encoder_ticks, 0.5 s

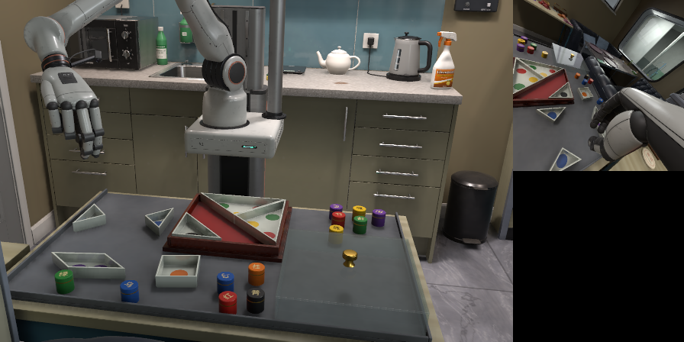R joints 36 26 92 26 74 -124, 617 -214 996, 6 5 -100, 71 70 8, 16, tips 22 48 176, 34 85 178, 9 85 178, -14 57 93, -30 55 85. Torso joints 515. Base. Camera 1637 336 1363, -93 -13 -36, -15 99 2
2458,2344,3098,2349,2895,633,16,22,48,176,34,85,178,9,85,178,-14,57,93,-30,55,85,515,0,0,2048

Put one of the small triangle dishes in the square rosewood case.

2456,2342,3093,2342,2897,640,16,22,48,176,34,85,178,9,85,178,-14,57,94,-30,55,84,487,0,0,2048
